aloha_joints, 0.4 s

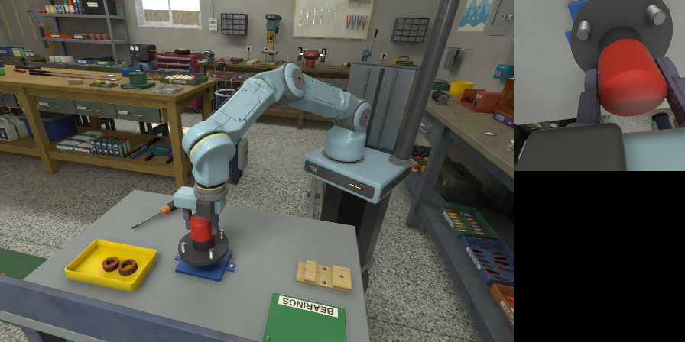R joints 5 66 32 48 -55 85 -38, 754 69 113, 1 0 -100, 54 -84 1, 50. Torso joints 577. Camera 1024 470 505, -63 -63 -46, -72 70 3
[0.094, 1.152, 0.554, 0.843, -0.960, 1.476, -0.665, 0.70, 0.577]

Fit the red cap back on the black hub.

[0.090, 1.185, 0.548, 0.836, -0.956, 1.445, -0.653, 0.57, 0.576]
